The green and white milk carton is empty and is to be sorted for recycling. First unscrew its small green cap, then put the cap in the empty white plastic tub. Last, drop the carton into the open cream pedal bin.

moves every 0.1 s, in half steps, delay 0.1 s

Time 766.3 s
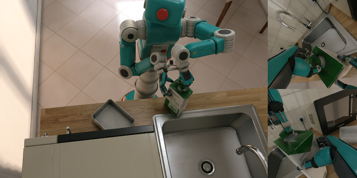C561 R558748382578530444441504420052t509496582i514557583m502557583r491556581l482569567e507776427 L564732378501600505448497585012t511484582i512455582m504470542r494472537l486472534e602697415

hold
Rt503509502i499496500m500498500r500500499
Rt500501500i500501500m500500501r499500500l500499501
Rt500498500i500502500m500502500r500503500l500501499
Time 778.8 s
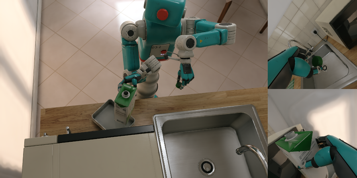C561 R501725366477525406403500523050t509497582i514558583m503558583r491554580l482567569e512765410 L555711368490597476480522596014t511486582i511455583m504470542r494473538l486473534e601691419

R376486503500542500500 L476498496489524502500
R378490515500542500500 L475498498487524501500
R382496528500542500500t502520501l500499500e461498501 L475500498487524501500
R388504546499540502500e479508510 L475500498489524502500
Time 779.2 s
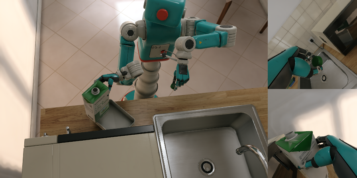C561 R475723368451526417414500551050t509497582i514558583m503558583r491554580l482567569e502762408 L550711367485594470496530595014t511486582i511455583m504470542r494473538l486473534e602693418

R396512564499540502500l500502499e479514517 L478500497489526502500e502508494
R405518576500538500500m500494499l500504498 L478500497489526502500
R410522582500534500500 L477498499489524502500
R415532586500528500500l500499500 L472500499489524502500
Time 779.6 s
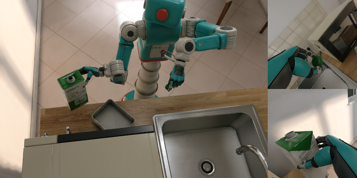C561 R453726381430526433431500572051t510497582i514558583m503557583r491554580l482569568e496765411 L544711365477591466513537592014t511486582i511455583m504470542r494473538l486473534e603695417

R421544584500522500500 L468502501486524503500
R434564579 L467502502486526503500
R447584573499500502500l500498501 L463502505489526502500
R460600565499488502500e511544636 L461504505489524502500
